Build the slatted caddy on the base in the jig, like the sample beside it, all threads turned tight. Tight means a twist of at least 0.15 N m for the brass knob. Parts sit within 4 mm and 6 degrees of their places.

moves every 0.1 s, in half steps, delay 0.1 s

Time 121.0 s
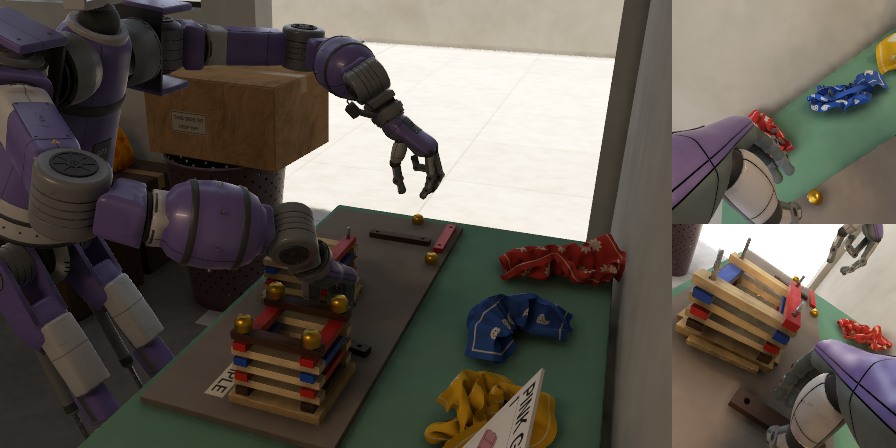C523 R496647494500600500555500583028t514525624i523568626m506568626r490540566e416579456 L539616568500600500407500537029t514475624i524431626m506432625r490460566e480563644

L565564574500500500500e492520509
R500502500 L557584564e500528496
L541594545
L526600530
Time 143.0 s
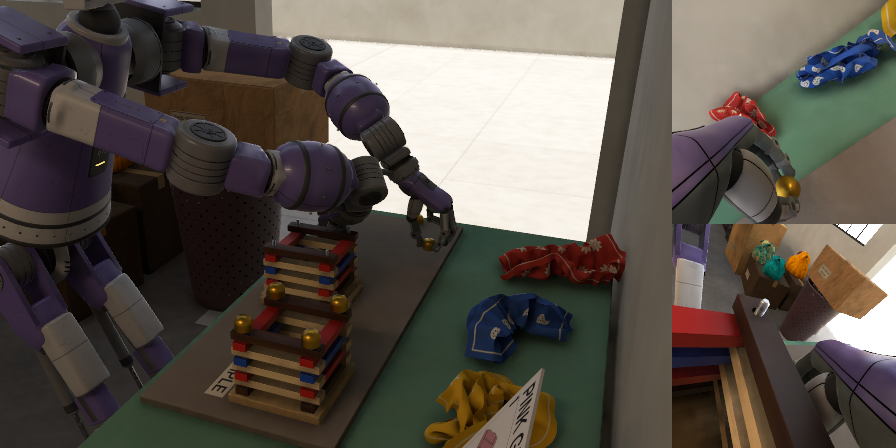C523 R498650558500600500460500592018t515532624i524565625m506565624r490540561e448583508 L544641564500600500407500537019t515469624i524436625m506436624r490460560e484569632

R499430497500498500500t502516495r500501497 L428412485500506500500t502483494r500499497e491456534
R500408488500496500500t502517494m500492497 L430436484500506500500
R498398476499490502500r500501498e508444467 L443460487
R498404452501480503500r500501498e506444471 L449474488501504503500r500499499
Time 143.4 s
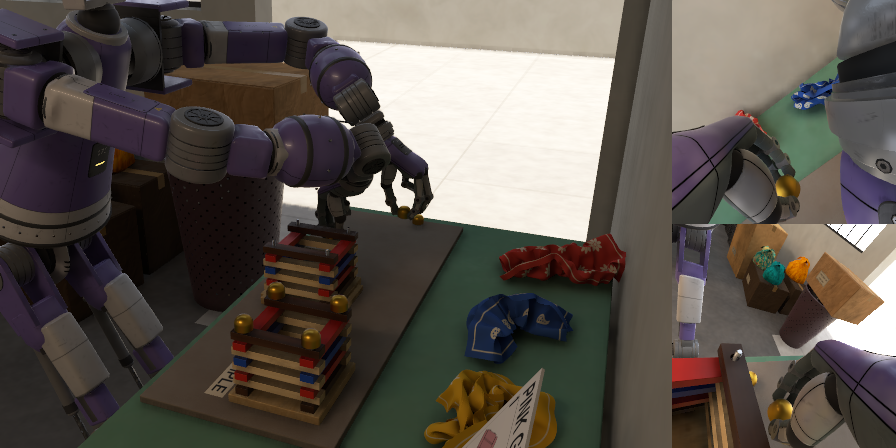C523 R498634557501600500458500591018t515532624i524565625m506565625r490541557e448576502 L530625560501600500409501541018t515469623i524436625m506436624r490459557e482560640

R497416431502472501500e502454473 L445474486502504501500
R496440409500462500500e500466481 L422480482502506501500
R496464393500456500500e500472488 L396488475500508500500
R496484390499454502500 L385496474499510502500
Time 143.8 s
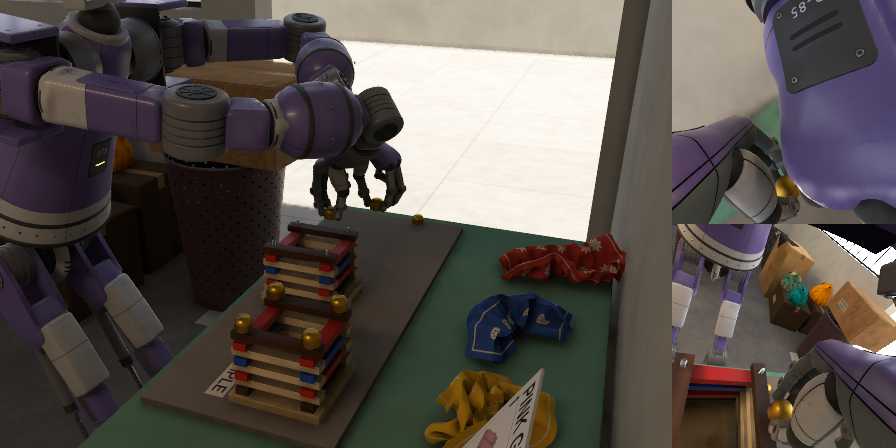C523 R497618540501600500438500578018t515532624i524565625m506565625r490542556e449566496 L515620557500600500410500544018t515469623i524436625m506436624r490458556e481558642

R496494393499456502500 L385500471499510502500
R496506414499464502500 L390502474502508501500e513504470
R497512435499472502500t503516495r499501500 L398500476502508501500e515500463
R497516461497482501500 L421500481
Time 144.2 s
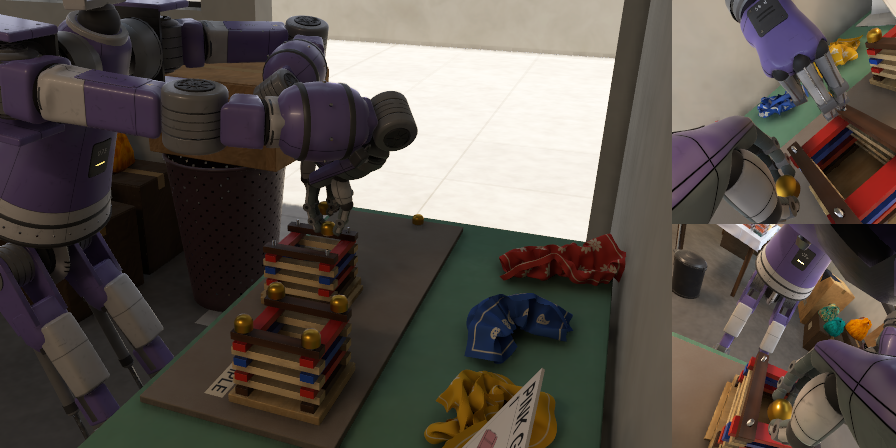C523 R497617520500600501418499557018t515532624i524565625m506565625r490542556e449563495 L491620551501600500413501550018t515469623i524436625m506436624r490458556e482559639

R499514483498492499500 L449500488499504502500
R500510496 L475500495
R501504498
hold
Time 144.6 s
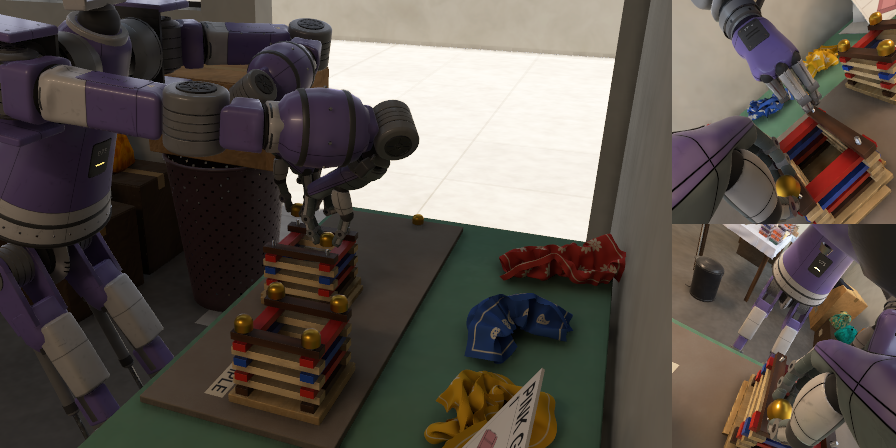C523 R497620516500600500415500552018t516532624i524565625m506565625r489543556e449564496 L481620549500600500415500552018t515469623i524436625m506436624r490458556e484560634

hold
L500502500
R502502501 L500504500
R502506501 L500508500
R500510500 L500510500
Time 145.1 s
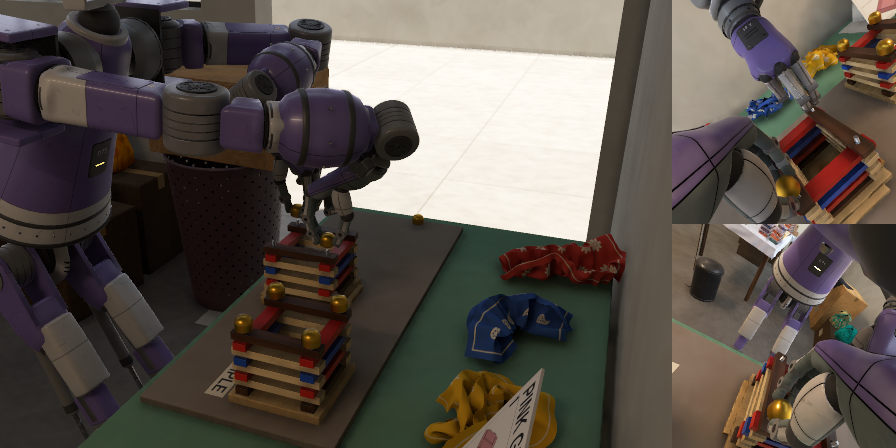C523 R497620516500600500415500552018t516532624i524565625m506565625r489543556e449564496 L481620549500600500415500552018t515469623i524436625m506436624r490458556e484560633

R499512502 L500510500
R499510502 L500510500
R500508500 L500508500
hold
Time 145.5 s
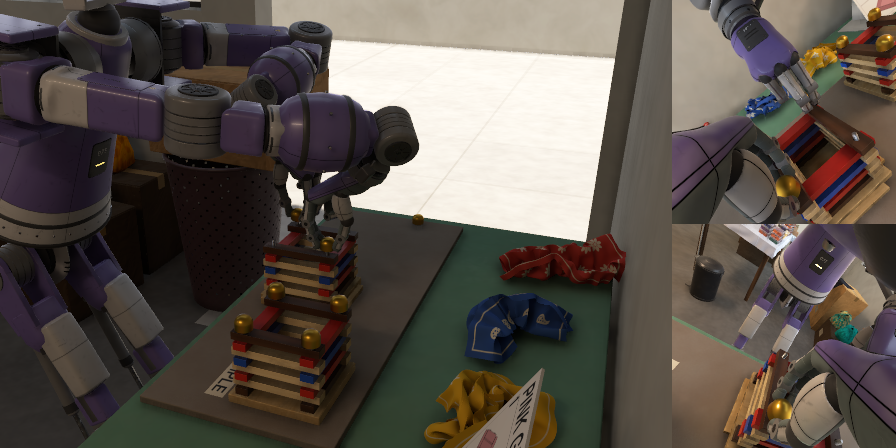C523 R497622516500600500415500552018t516532624i524565625m506565625r489543556e449566497 L482622549500600500415500552018t515469623i524436625m506436624r490458556e484561633

hold
L500500500
hold
R501500498500524500500t502521492i497487496m499489495 L500500500502526501500t504478493i498513496m500510497r500499499
R499502497500568500500t503523491e469506419 L502502501502568501500t504477492e480478553
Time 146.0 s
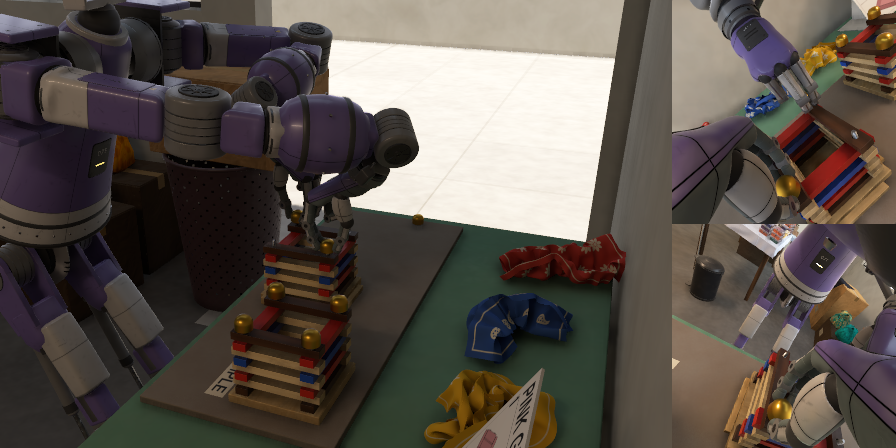C523 R497623516500600500415500552018t516532624i524565625m506565625r489543556e449566497 L482623549500600500415500552018t515469623i524436625m506436624r490458556e484562633

R496502495500592500500t503524491i497486496m499488495 L502502501500592500500t503476491i498515495m500512496
R495500497500592500500 L500502500500592500500m500511496e482460543
R497500498500586500500 L500502500499586502500
R498498499503578499500 L500500500499578502500
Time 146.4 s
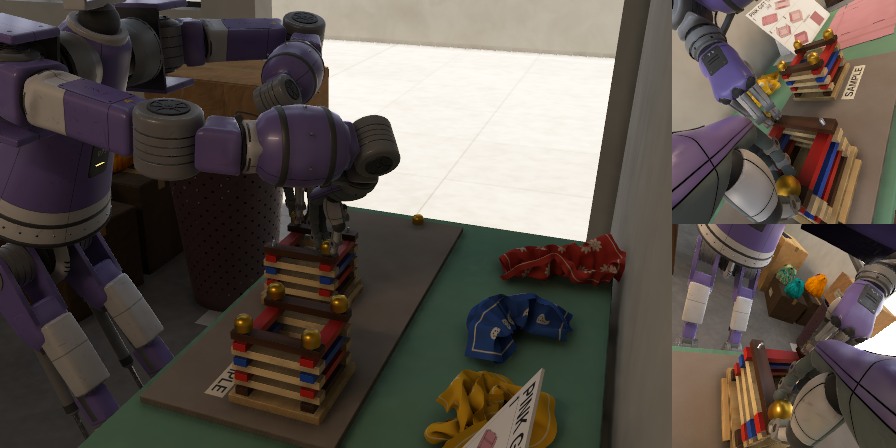C523 R496623516500600499456501590017t515532624i523565625m505564624r489543556e441568479 L482623549500600501457499590018t516469624i524436625m506437625r490457555e480556643

R498498499503574499500e447500433 L501500503500572500500
R498500499501570498500 L502500501500568500500
R498500499500572500500 L502500501500570500500e508526486
R498500499500580500500 L502500501500580500500e512560477
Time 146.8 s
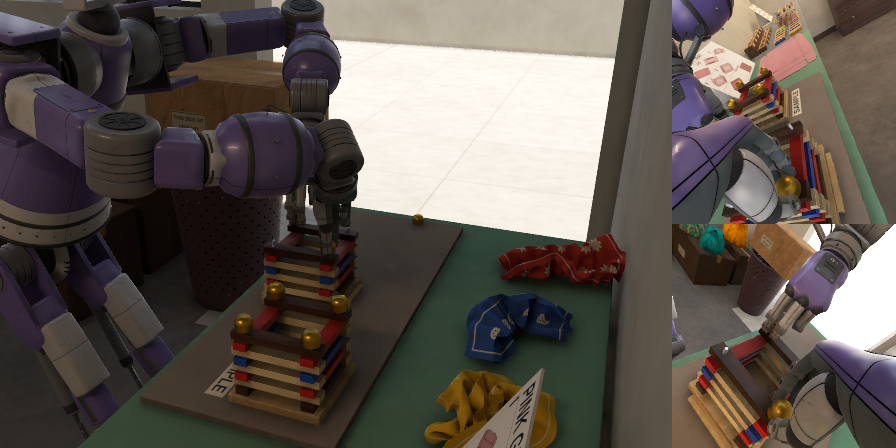C523 R496623516500600499509501600017t516532624i523565625m505564624r489543556e430568464 L482623549500600500509500600018t516469624i524436625m507437625r490457555e481551642

R498500499500586500500 L500500500500586500500
R498500499501586498500 L500500500500586500500
R498500499501582498500t501524491 L500500500500582500500
R497500501501578498500e484496488 L500500500500580500500
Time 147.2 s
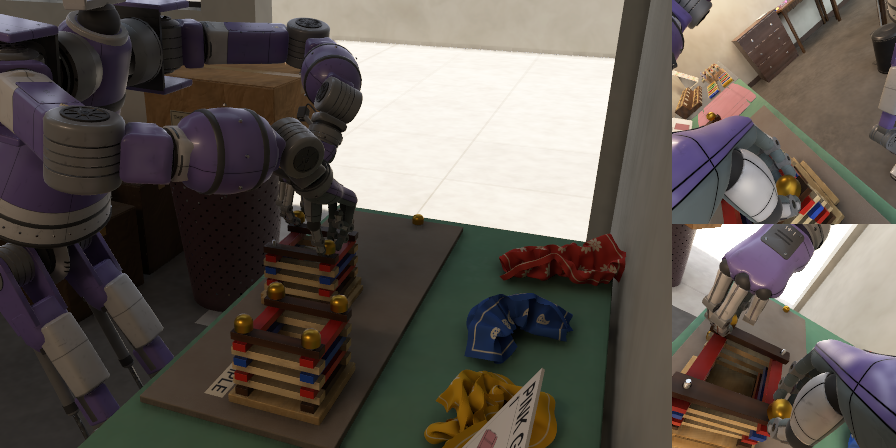C523 R496623516500600499564501577017t516532624i523565625m505564624r489543556e421563456 L482623549500600500563500577018t516469624i524436625m507437625r490457555e484560635

R499500502500584500500e491538499 L500500500501584498500
R500500500500590500500e501558510 L500500500501590498500
R500500500501598498500 L500500500503598499500
R502498501501606498500 L500500500503604499500e508490409
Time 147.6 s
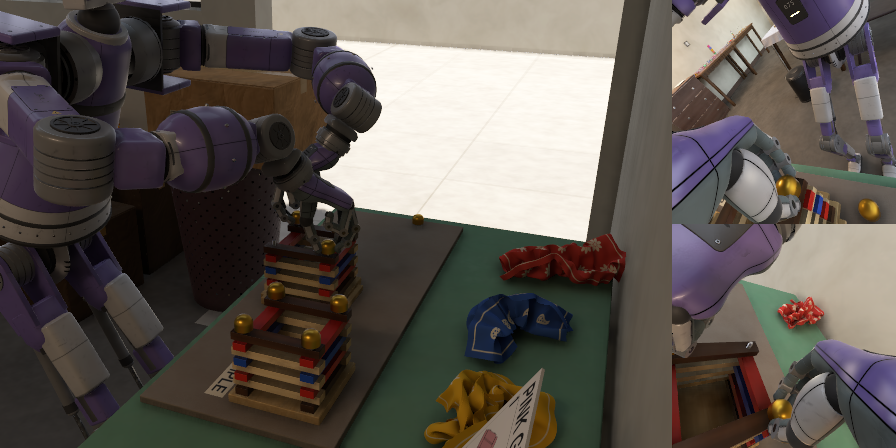C523 R496623516499600500596501527017t515532624i523565625m505564624r489543556e420568456 L482623548500600500597500526018t516469624i524436625m507436625r490457555e487562620

R503498499501578498500 L500500500501576498500
R501498498498534499500 L502500501500532500500
hold
L500500500501500498500
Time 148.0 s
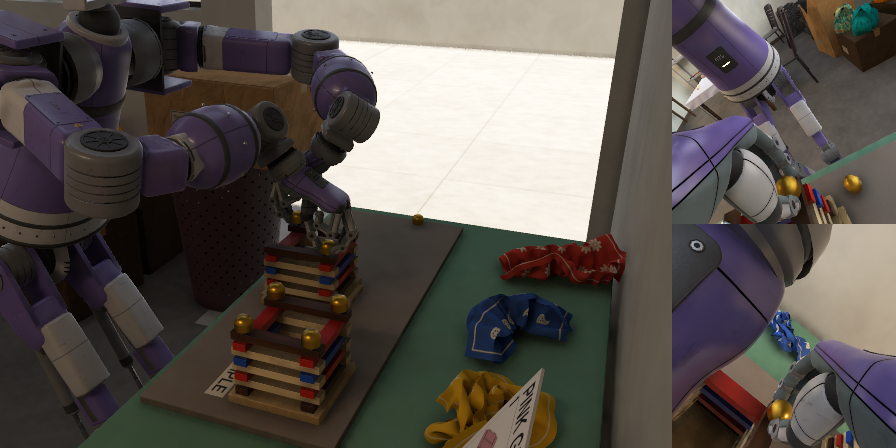C523 R496623516500600500596500474017t515532624i523564625m505564624r489543556e426573462 L482623548500600500596500473018t515469624i524436625m507437625r490457555e488562607

R501498498500500500500
hold
Rt502522492i499488496m500491497 L499500502500500500500t502478492i497513496m499510496
Rt501510497i500494499m500496499 Lt501490497i499506498m500505498
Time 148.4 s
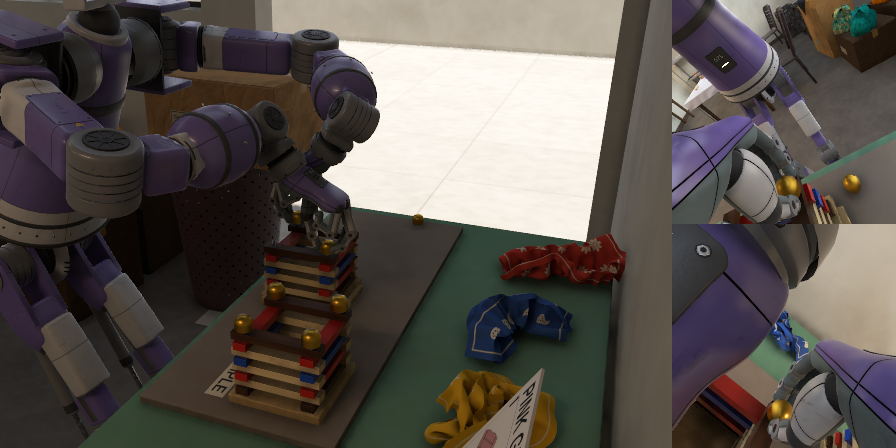C523 R496623516500600500596500473017t515531624i523564625m505564624r489543556e426573462 L482623548500600500596500473018t515469624i524436625m507437625r490457555e488561606

R501496498500498500500t500499500i500501500m500500499 L500498500500498500500t500501500i501500500m501500500
R501498498499466502500m500501500 L500498500500468500500i501499500m500499500e500494528
R501498498501424503500t500499500i499502500m500502500 L502498501498424499500t500501500i500498500m500498500
R498500499502402501500t499499500i499502500m500503500e460474462 L501500503498402499500t500501500i499497500m500498500e494498587
R498500499502400501500t499499500i500502500e472456472 L501500503499400502500t500502500m500498500
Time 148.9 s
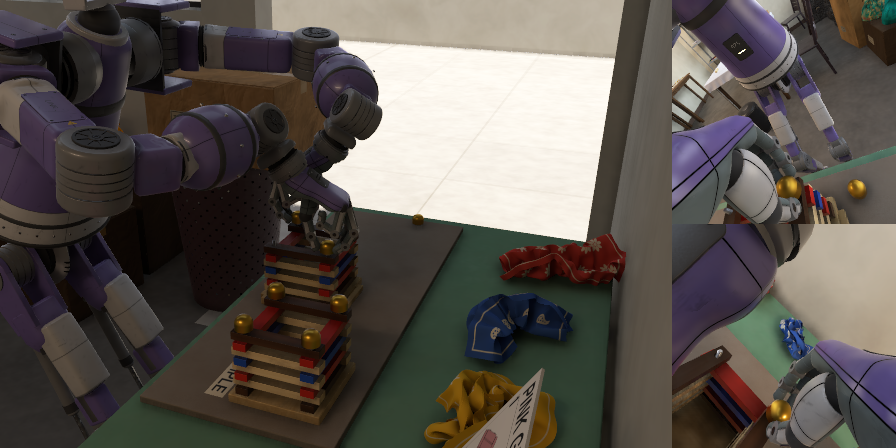C523 R496623516499600499600501498022t516529624i523567626m505565624r489543556e422571459 L482623548501600500600499498022t515471624i525435625m507435625r490457555e488561613

R500500500502406501500e494442487 L500498500499408502500m500498500
R503498499503412499500 L499500502499414502500
R504498498503420499500e512494507 L499502502500420500500t500501500r500502504
R504498498501418498500t500498500i500499500m500500501r500498504 L500498500498418499500t500501500r500503506
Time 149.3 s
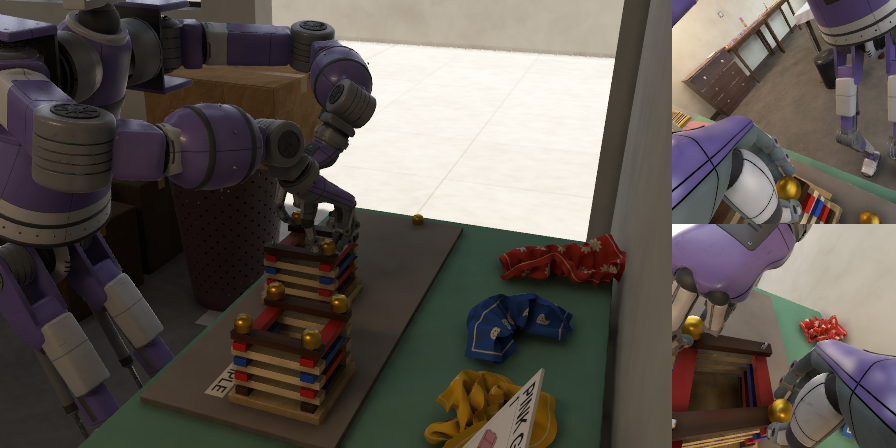C523 R495623516499600499578501562025t515528624i523568626m505567624r489543556e420563455 L482623549500600501579499562026t515473624i524432625m507432625r490457555e485560630

R503498499501416498500m501500501r500499505 L500500500498416499500r500502508e480470553
R500500500502416501500t500498500r500499505 L499500502500416500500
R500500500500418500500r501499504 L499498502499420502500r500500504
R500500500500424500500 L496500500499426502500e488494523
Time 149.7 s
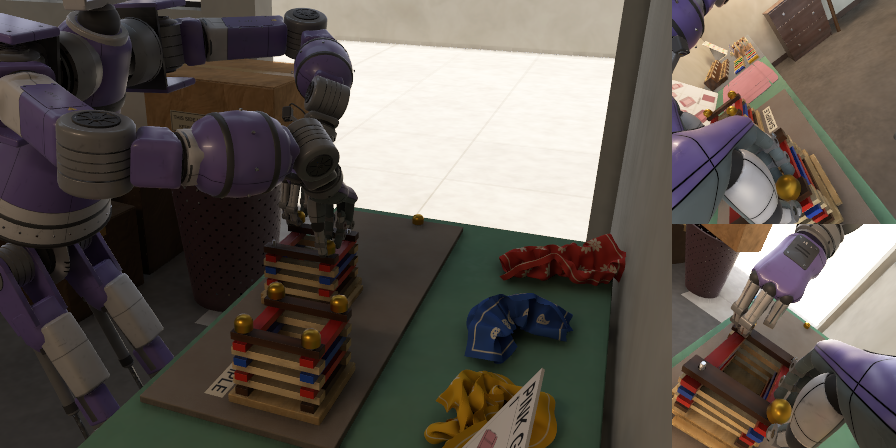C523 R496623516500600500530500596026t515526624i523568626m506568625r489542560e426567461 L482623549501600501529499596027t515474624i524432625m507432625r490460563e481554641

R502500501500426500500 L496500500499428502500r500500502e489524522
R502500501500422500500 L498500499500422500500e492558514
R502500501498412499500 L501500498501412498500e496578502
R500502500498406499500r500500501 L504500500499404497500
